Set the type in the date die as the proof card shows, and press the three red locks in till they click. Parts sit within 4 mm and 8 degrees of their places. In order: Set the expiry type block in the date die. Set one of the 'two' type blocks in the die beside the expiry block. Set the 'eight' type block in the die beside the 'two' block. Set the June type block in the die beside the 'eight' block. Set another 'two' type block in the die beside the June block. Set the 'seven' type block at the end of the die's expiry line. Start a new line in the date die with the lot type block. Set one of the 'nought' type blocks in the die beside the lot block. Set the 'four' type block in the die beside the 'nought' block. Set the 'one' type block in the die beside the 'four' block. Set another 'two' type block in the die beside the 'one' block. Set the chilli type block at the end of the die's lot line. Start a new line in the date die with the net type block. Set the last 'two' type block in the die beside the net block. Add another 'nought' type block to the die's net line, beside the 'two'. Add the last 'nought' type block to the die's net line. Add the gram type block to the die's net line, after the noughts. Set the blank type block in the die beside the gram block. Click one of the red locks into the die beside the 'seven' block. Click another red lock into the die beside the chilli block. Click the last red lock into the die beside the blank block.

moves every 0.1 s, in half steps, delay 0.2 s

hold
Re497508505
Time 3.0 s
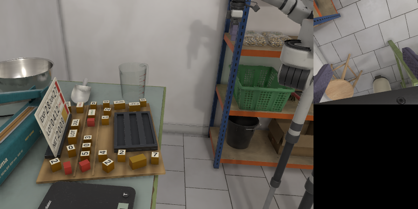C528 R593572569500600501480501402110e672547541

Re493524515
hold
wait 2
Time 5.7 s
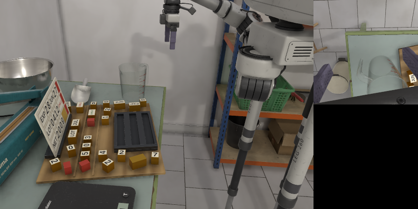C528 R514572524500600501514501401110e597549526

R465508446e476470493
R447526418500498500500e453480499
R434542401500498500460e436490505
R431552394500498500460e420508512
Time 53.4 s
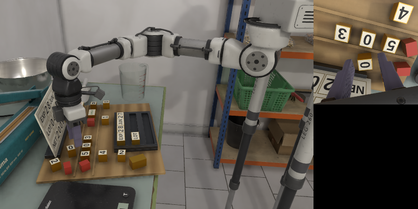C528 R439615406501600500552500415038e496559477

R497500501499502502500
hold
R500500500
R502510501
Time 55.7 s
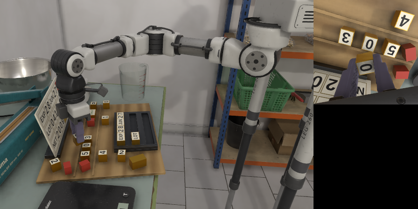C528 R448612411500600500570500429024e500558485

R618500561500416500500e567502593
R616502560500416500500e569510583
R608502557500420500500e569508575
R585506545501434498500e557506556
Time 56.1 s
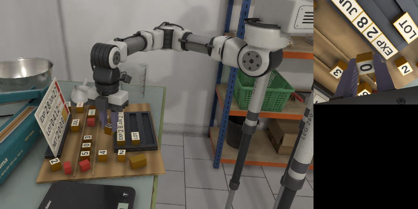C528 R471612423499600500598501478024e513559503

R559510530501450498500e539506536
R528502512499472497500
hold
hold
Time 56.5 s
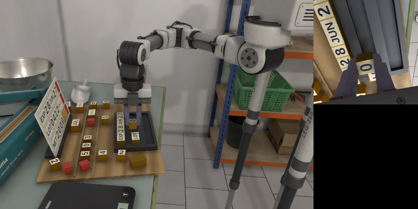C528 R484613430500600500599500514024e522559512

hold
hold
R500516500
R501530498
R502536497
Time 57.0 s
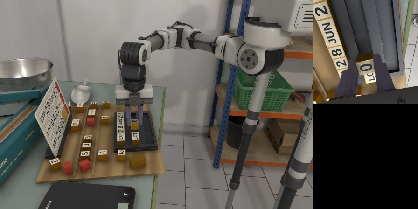C528 R484613430500600500599500515024e522560512

R502530497
R502522497
R499516497500502500511
R501510498
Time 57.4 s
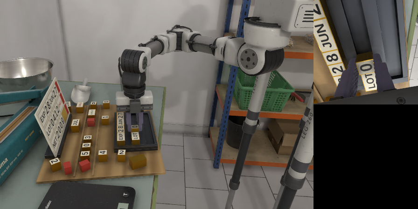C528 R484619429500600500599500515024e522563512

R501504498
hold
hold
hold
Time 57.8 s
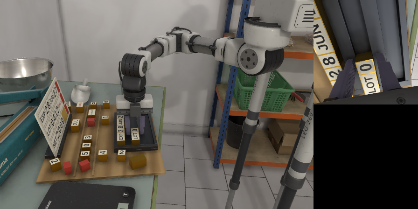C528 R484621429500600500599500514035e521564511

R498480499
R494462494500500500503
R480460478e475472480
R465476457
R448490432
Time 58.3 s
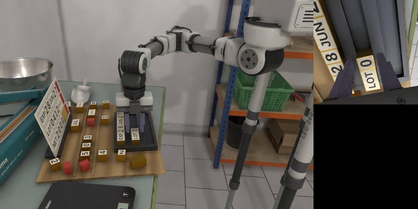C528 R483616428500600500599500514035e519561510

R435498415
R429502409
R433504414
R448506432e455496428
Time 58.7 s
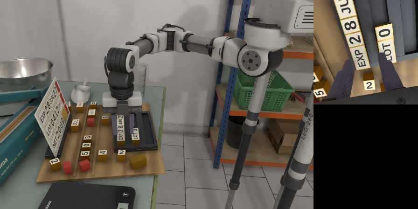C528 R472614414501600500599499514038e506560495

R465506455501498503500
R480504478
hold
hold
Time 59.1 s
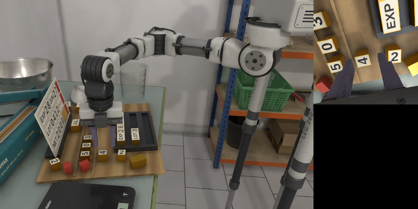C528 R463615402500600500599500515038e499560484

hold
R502516501
R503532499498502499500
R503538499
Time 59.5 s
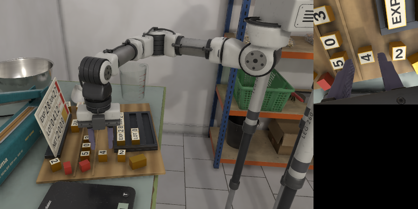C528 R462615401499600500599501515038e500560484

R500530500500500500476
R500520500
R500512500
hold
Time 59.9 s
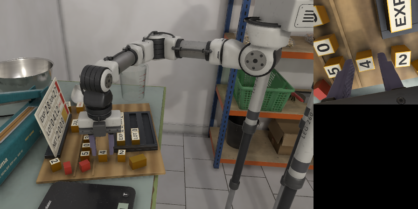C528 R463622401500600500599500514038e500564484

hold
hold
hold
hold
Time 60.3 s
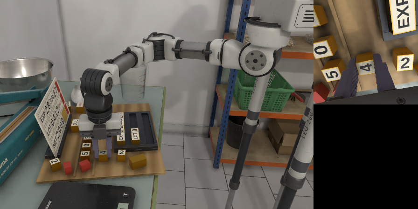C528 R463623401500600500599500514024e500564484

hold
R500480500
R503460507e501476506
R515442528e514468530
R534444556e530472554
R551462585e551480581
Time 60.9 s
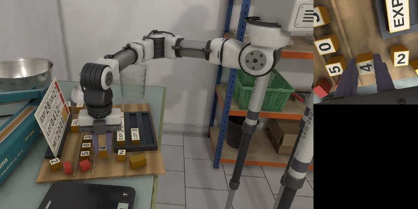C528 R464617403500600500599500514024e501561486

R562484604
R567500612
R565504608
R552506584
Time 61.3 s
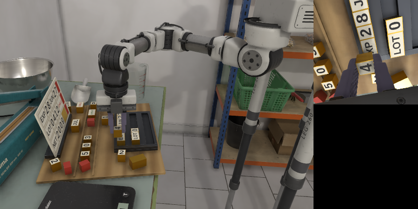C528 R475612422499600500599501514024e514559505

R535506557e554502545
R516506527e525498520
R505504510e511498509
hold
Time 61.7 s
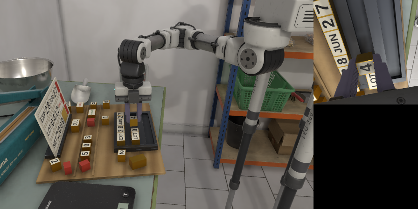C528 R483613435500600500599500514024e526560515

hold
hold
hold
R499514497498502499500
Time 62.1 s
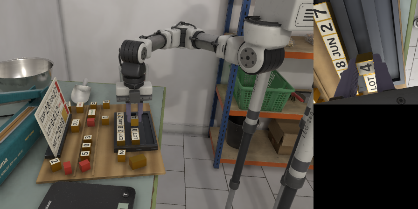C528 R483613435500600500599500514024e526560515

R501528498497502501500
R501534498
R501530498
R500522496
R500518496500500500511
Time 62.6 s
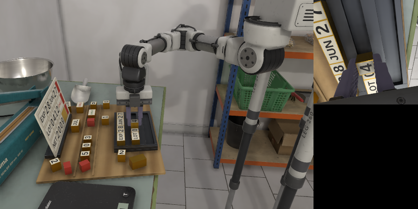C528 R483618435500600499599500513024e527564515

hold
hold
hold
hold
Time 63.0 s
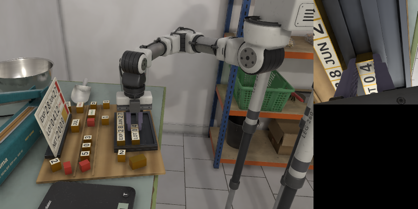C528 R483621435500600499599500514024e526565515

R500500500
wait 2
R499480502
R493462503
R477462514e497472501
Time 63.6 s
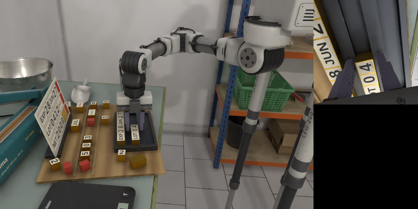C528 R483621434500600499599500513035e526565515

R455476527
R430488541
R415494551
R407502555502498501500
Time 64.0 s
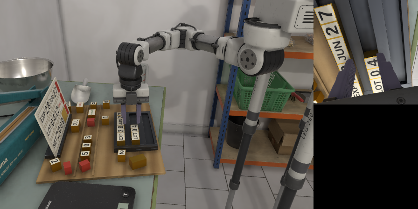C528 R477614438500600499599500513035e526561515

R411506553e486496489
R430508541e486492489
R454506528502500501500e487492490
R477504514e493502493
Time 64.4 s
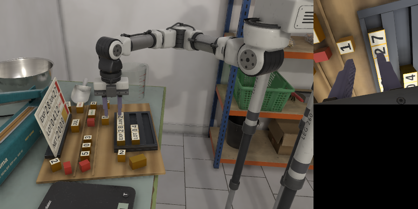C528 R459615449500600499599500514035e523560513

Re498500499
hold
hold
hold
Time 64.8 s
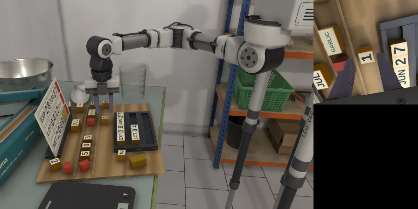C528 R455615451500600500599500514035e522560513

hold
hold
R501502498
hold
hold
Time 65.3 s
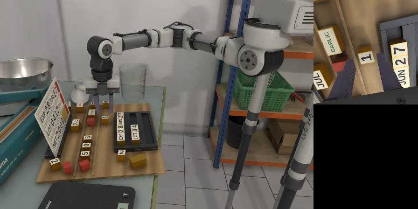C528 R455615451500600500599500514035e522560513

hold
R500518500
R501534498
R501538498
R501530498500500500479
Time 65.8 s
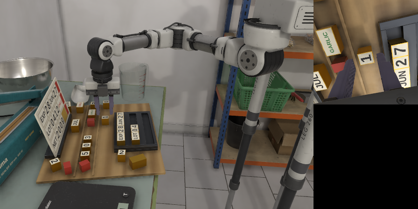C528 R455619451500600500599500514035e522562513

R500520500
R500512500
hold
hold
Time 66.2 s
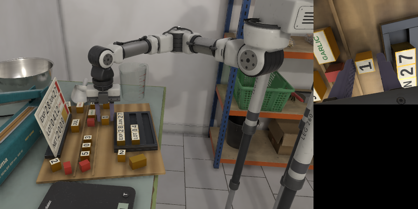C528 R455623451500600500599500514035e523565512

hold
hold
hold
hold
hold
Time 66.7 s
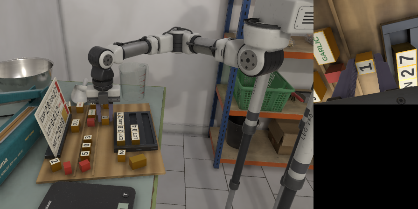C528 R455623451500600500599500514024e523565512

R501480498
R508458498
R533438488e512464512
R564434476
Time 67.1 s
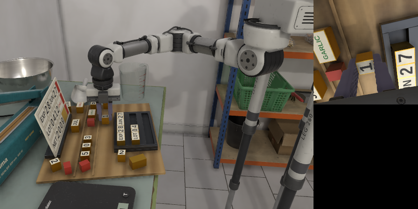C528 R456619451500600500599500514024e523563513

R599454462
R614484455
R601510461
R569518472e514508508
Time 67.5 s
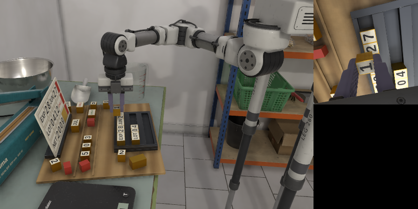C528 R473611444499600500599501514024e528559517

R534514486
hold
hold
hold
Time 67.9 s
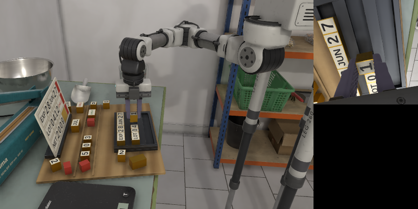C528 R482613440500600500599500514024e530560518

hold
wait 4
R499514497498502499500
R500530496
R500536496
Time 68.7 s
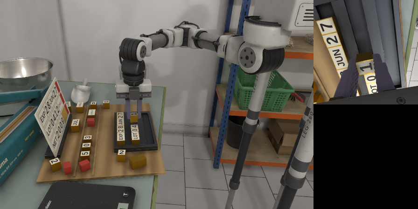C528 R482613440500600500599500514024e530560518

R501532498
R499522497
R500516496500500500511
R500508496
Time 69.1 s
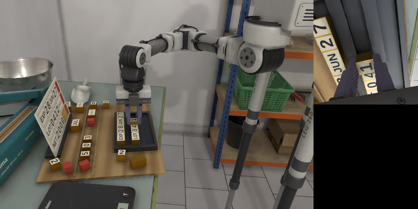C528 R482620440500600499599500514024e530564518

hold
hold
hold
hold
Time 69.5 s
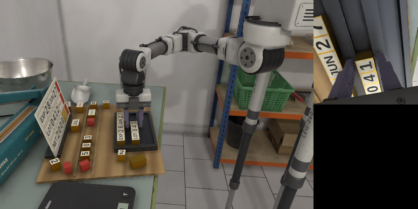C528 R482621439500600499599500514035e529565517

R500480500500502500500
R495460497500508500503
R482448484500532500500e476470485
R466454467503560499500e455466470
R447470449503586499500e436472451
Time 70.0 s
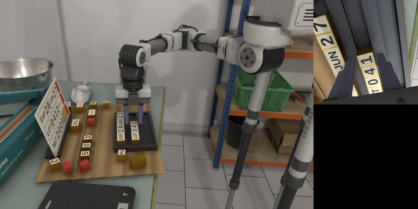C528 R481615438500600499600500505035e528562516

R434488436503598499500
R425500430502602501500
R425502430502604504500
R426502429502604504500e435490422
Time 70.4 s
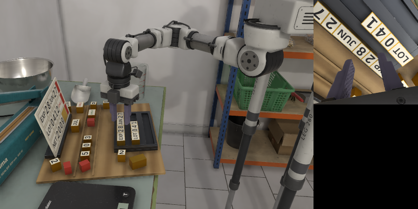C528 R469611426500600501583501445038e514558504

R426502429502604504500e440488418
R426502429501604506500e445492414
R426504429501604506500e452500414
R425502430500604507500e455500409
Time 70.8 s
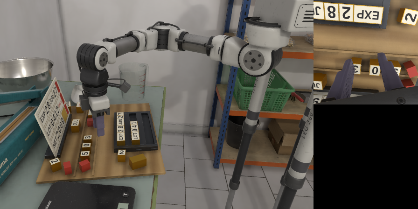C528 R454611412498600503526504404038e502556488

R425502430500604507500e460496405
R427510432499604509500
R431516434499600509500
R446522450500584507500
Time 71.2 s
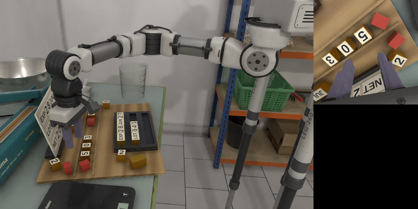C528 R439611398496600505456503410038e493556469

R464520466499562506500
R481514486500534504500e496500476
Re498494492
hold
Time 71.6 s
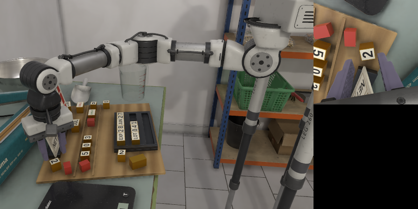C528 R431615390495600507421500439038e491558457

R500500500499500502500
R500500500
hold
hold
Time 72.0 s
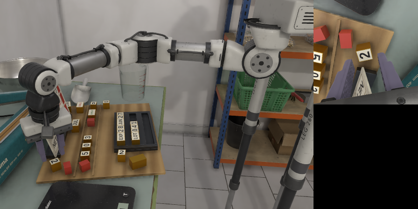C528 R431615390494600507420500440038e491558457

R503516499
R505530496
R505536496
R502528497501502498476
R500520500
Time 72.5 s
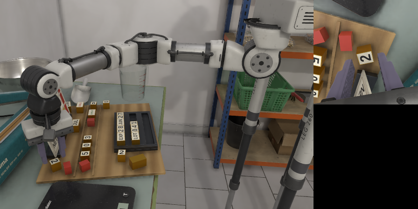C528 R432619390494600507420500439038e491560457

R500512500500500500500
hold
hold
hold
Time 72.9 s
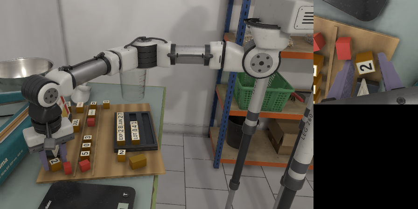C528 R432622389495600507420500440034e491562457

hold
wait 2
R499480502500498500500
R503460507500492500500
R518444520499468497500
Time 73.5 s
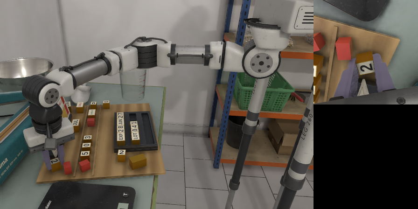C528 R432621389495600507420500439024e491562457

R535446538500440496500e510472556
R550464559499416494500e519478587
R563484574497402493500e530490601
R572500582498396492500e542506611
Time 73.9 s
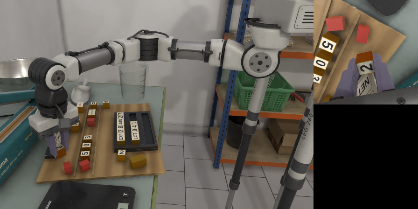C528 R437611396495600505447501415024e493556468

R573500583497396493500e546506604
R574500581496396495500e553506601
R573500583495396497500e561508599
R572500582497396498500e568512596
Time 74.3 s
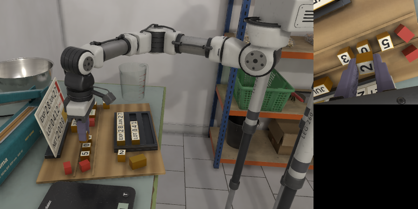C528 R452611413497600500516501401024e502557489

R572498582496396500500e574514590
R573500580494396501500e578514583
R572502582494396501500e584512580
R570504581495396504500e590518575
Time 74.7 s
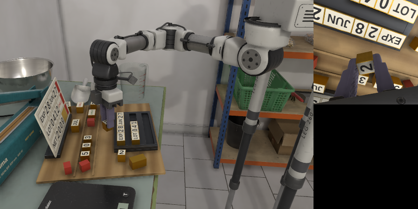C528 R466611429498600496577498436024e517560507

R566502576495400504500e589518565
R551504558495416504500e572514547
R535506538496438502500
R515504518499464502500
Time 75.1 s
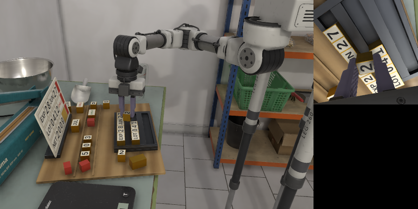C528 R479612444500600492600499498024e534563520

R506502506
R500500500
hold
hold
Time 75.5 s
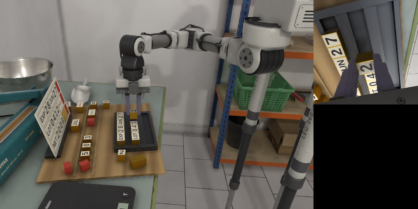C528 R481613446501600492599500514024e537564522

R499514497500502500500
R500528496
R500536496500502500500
R501532498
R501524498
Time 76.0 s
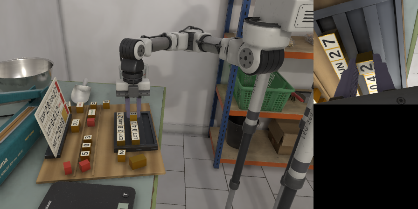C528 R481617445501600492599500513024e537566522

R502516497500500500511
R500508496
hold
hold
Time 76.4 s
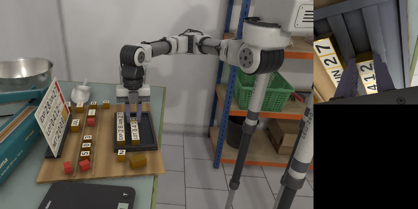C528 R481621445501600492599500513024e537568521

hold
hold
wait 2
R499480502
R492458505500500500503e496470502
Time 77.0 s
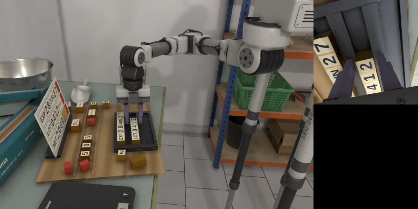C528 R482621445501600492599500513035e536569521

R472438515502500501500
R447432528503500499500
R420444542504500500500
R400466551504500500500
